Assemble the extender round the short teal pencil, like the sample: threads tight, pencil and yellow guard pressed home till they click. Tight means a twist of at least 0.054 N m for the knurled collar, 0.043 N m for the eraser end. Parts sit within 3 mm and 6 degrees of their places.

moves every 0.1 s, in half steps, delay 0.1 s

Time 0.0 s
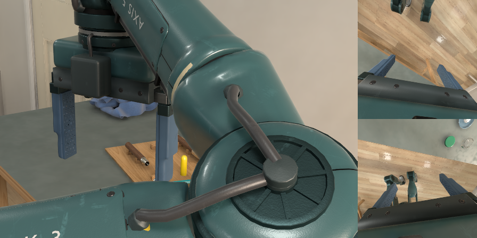C520 R484558367500600501589501454110e514537306 L401552420500600501411500545110e334528429

hold
B502501498
B507505494
B514510487
B521515481
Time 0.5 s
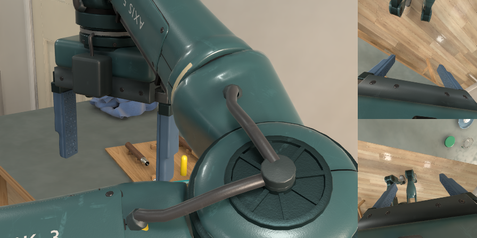C520 R485558368500600501588501453110e514537307 L402552421500600501411500546110e335528430

B528519475
B535523469
B541526464
B545529460
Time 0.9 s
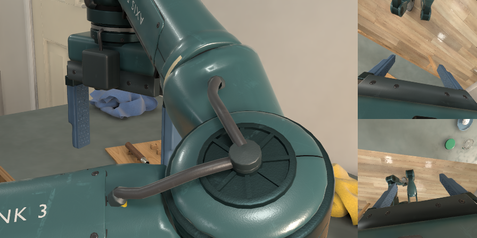C520 R487558375500600501584501446110e511537311 L409552434500600501415500553110e341528446

B549531456
B553533453
B555535451
B556536450
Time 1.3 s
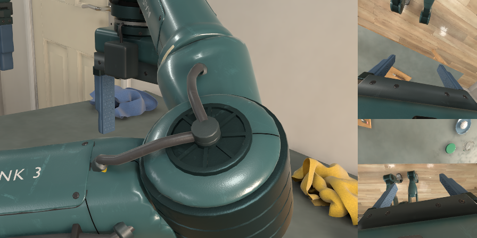C520 R492558385500600501577501436110e508537319 L422552455500600501423500564110e356528475

B557536450
B557536450
B555535451
B552533454
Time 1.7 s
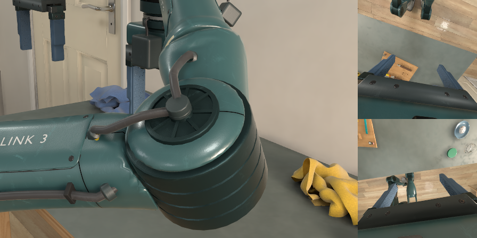C520 R499558397500600501566501425110e505537328 L440552476500600500433500574110e378528505

B548530457
B544528461
B538525465
B533522470
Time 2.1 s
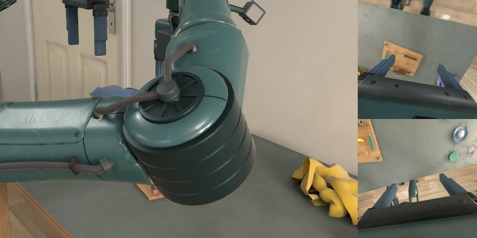C520 R506558405500600501557501417110e503537337 L458552491500600500443500582110e400528528

B526518476
B520513482
B513508489
B506504495
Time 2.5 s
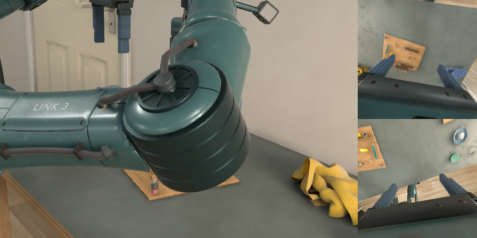C520 R510558409500600501551501414110e503537342 L468552498500600500448500586110e414528540

hold
hold
hold
hold
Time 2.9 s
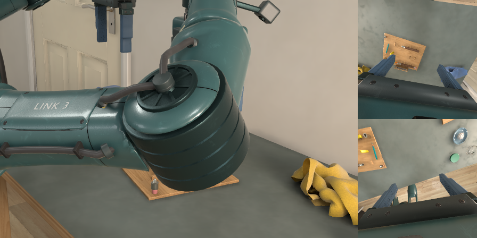C520 R510558410500600501551501414110e503537343 L468552498501600500449500586110e416528542

hold
hold
R501504502507508504460e493498489 L505508491500492500460e499490498
R502510507515518511460 L510518480500482500460e499478491
R503516511525534522460e481514465 L519534464500468500460e505470483
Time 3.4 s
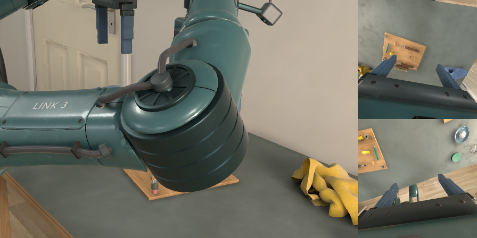C520 R511559410498600504547504412100e502537342 L469553497500600500445500584099e416527542

R504524516534546533460 L528548450500452500460e520476477
R506526521541556544460 L536558438500440500460e539490470
R508530523544562553460 L541564429500434500460e552500461
R509528524543562563466 L544568424500430500460e558504455
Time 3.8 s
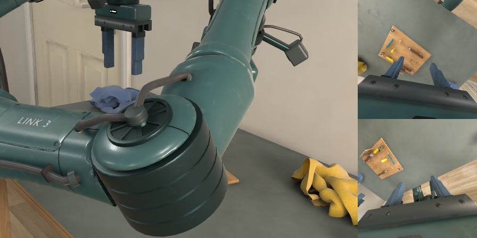C520 R511564414478592533509535407064e498542334 L475564486500600501419500559063e420523537

R510524522539558571500 L542568423499430498463
R510524522535552578500 L542570423499430498500
R509522519532546581500 L541570427498430499500
R511522518528538586500 L541574429500430500500e557530444
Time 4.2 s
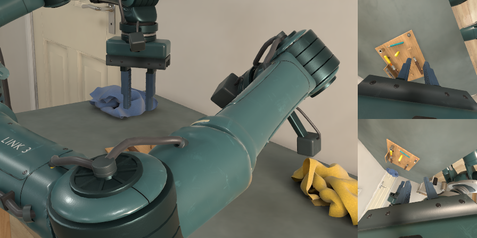C520 R514569419457560568450547427034e491550325 L484578470500600500401500512027e433524527

R512518516526530587500 L537576434501430498500e550532446
R512516514523522582500 L530574442498436499500
R511512512521514574500 L524566455498444499500
R508510509515508553500 L517550472500460500500
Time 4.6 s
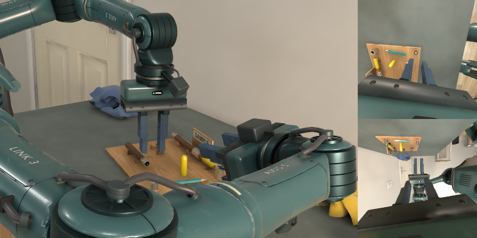C520 R516573422449517584417516447034e490555324 L491594458499600500407499464022e443530515

R507506504510504535500 L509536486501474498500
R501502502505502516500 L502516494
L501506498
R500498500500500500500 L500500500500500500500
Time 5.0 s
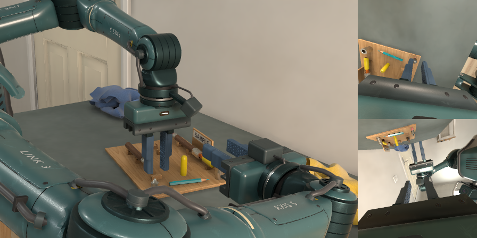C520 R517574423449500586414500449034e492557325 L493600455500600500414500450022e446534511

hold
R500500500 L499500502
L501504504
L501512509
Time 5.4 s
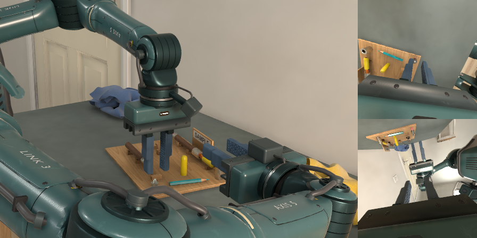C520 R518574423449500586414500449034e492557325 L493600455500600500414500449022e446534511

L500520515
L499526516
L500526513498498499500
L500524506
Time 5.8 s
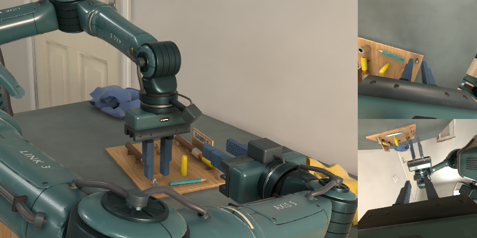C520 R517574423449500586414500449034e492557325 L493604458500600500414500449022e446536513

L499516502500500500500
L500508500
L500504500
hold
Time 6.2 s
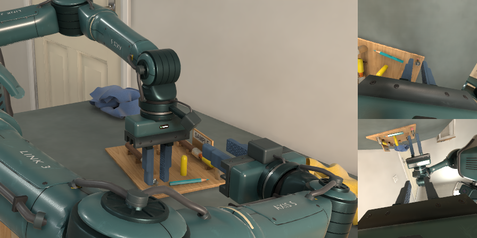C520 R517574423449500586414500449034e492557325 L493607458500600500414500449022e446538514

hold
L500498500500500500478
hold
hold
hold
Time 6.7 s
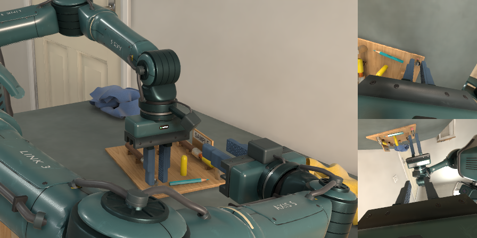C520 R518574423449500586414500449034e492557325 L493607458500600500414500449012e446538514

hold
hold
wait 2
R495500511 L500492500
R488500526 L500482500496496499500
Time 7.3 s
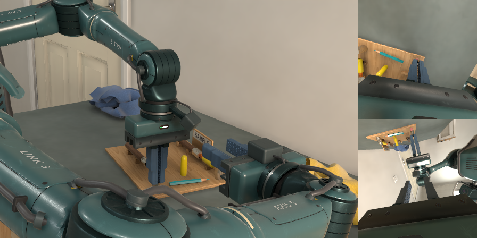C520 R517574423449500586414500449034e492557325 L493607458500600500414500449004e446538514

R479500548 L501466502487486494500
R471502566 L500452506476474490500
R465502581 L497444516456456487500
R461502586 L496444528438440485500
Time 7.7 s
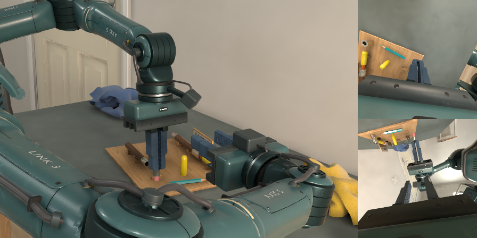C520 R513574434449500586414500449034e494558328 L493599459506599488422497438005e442536519

R460502590 L493450544424432489500e389540623
R460502590 L490458553416432495500
R460502588e534504552 L487462557410436502500
R462502589 L486464560407442509500
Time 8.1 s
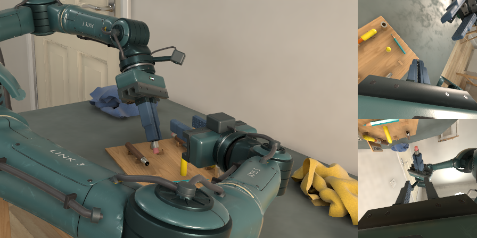C520 R504575453449500586414500449034e501561337 L491589468529578445457459420004e421543543

R460502588 L484466564403452516500
R460502588 L484466566400462519500
R462502583 L484466566404472521500
R465502573 L486466560410482521500
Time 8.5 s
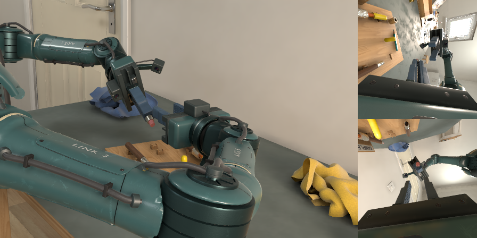C520 R496575472449500586414500449034e507563350 L488581481546533418488410457004e395563554

R473500553 L488472545430490516500
R484500533 L492482527455496509500
R493500515 L496490511478498504500
hold
